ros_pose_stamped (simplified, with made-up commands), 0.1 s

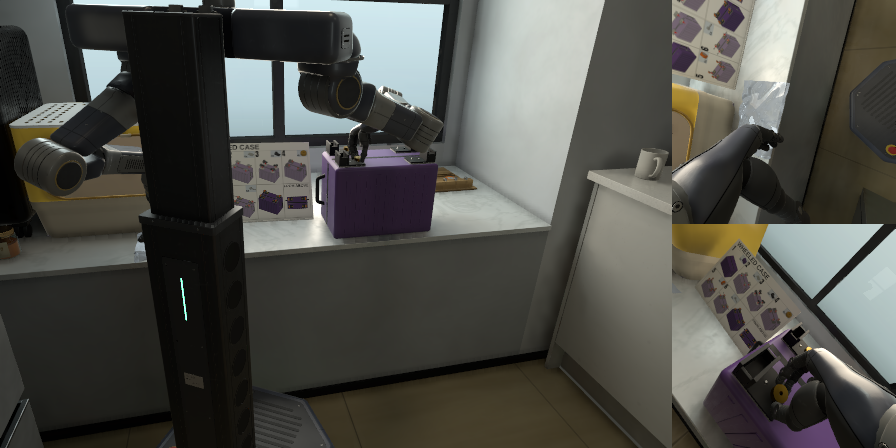R 644 -133 961, 1 1 -100, 64 77 1, 23, tips 15 27 125, 24 66 125, 6 65 125, -10 40 66, -21 39 59. L 128 305 812, -44 26 -86, -90 -4 44, 96, tips 15 12 123, 21 -106 124, 4 -106 125, -13 -107 122, -28 -104 102. Base. Camera -821 -504 1392, 87 26 -41, 30 -95 3
right_pose: {position: {x: 0.6440, y: -0.1327, z: 0.9615}, orientation: {x: 0.342, y: 0.940, z: 0.006, w: 0.001}}
right_gripper: {position: 0.0228}
right_thumb: {thumb_x: 0.0148, thumb_y: 0.0275, thumb_z: 0.1246}
right_index: {index_x: 0.0240, index_y: 0.0655, index_z: 0.1250}
right_middle: {middle_x: 0.0059, middle_y: 0.0650, middle_z: 0.1251}
right_ring: {ring_x: -0.0102, ring_y: 0.0400, ring_z: 0.0659}
right_little: {little_x: -0.0212, little_y: 0.0395, little_z: 0.0594}
left_pose: {position: {x: 0.1276, y: 0.3055, z: 0.8123}, orientation: {x: 0.674, y: -0.690, z: -0.255, w: 0.068}}
left_gripper: {position: 0.0960}
left_thumb: {thumb_x: 0.0151, thumb_y: 0.0121, thumb_z: 0.1231}
left_index: {index_x: 0.0211, index_y: -0.1057, index_z: 0.1242}
left_middle: {middle_x: 0.0040, middle_y: -0.1062, middle_z: 0.1253}
left_ring: {ring_x: -0.0125, ring_y: -0.1069, ring_z: 0.1216}
left_little: {little_x: -0.0281, little_y: -0.1044, little_z: 0.1022}
base: {forward: 0.0000, left: 0.0000, turn_left: 0.000}

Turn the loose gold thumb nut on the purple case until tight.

right_pose: {position: {x: 0.6442, y: -0.1324, z: 0.9607}, orientation: {x: 0.446, y: 0.895, z: 0.005, w: 0.001}}
right_gripper: {position: 0.0050}
right_thumb: {thumb_x: 0.0168, thumb_y: 0.0444, thumb_z: 0.1196}
right_index: {index_x: 0.0230, index_y: 0.0595, index_z: 0.1230}
right_middle: {middle_x: 0.0059, middle_y: 0.0590, middle_z: 0.1221}
right_ring: {ring_x: -0.0102, ring_y: 0.0400, ring_z: 0.0629}
right_little: {little_x: -0.0212, little_y: 0.0395, little_z: 0.0564}
left_pose: {position: {x: 0.1277, y: 0.3057, z: 0.8122}, orientation: {x: 0.674, y: -0.690, z: -0.255, w: 0.069}}
